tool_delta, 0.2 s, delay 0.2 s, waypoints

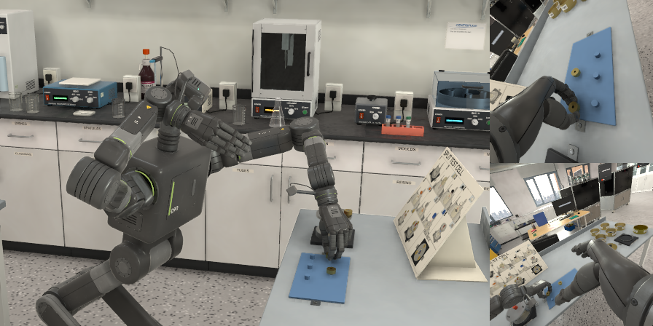R -17 446 1649, 76 58 30, 45 -13 -88, 96, tips 15 -12 123, 21 106 124, 4 106 125, -13 107 122, -28 104 102. L 252 796 1743, 0 100 0, -35 0 94, 19, tips 15 -29 124, 24 -63 125, 7 -63 125, -10 -40 64, -21 -39 58. Base. Camera 819, 0 29 96, 100 -1 0

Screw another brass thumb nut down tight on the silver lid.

R500500500 L499502473500500502486t501494499i499503499m500503499r500500496l501499497 B500500500
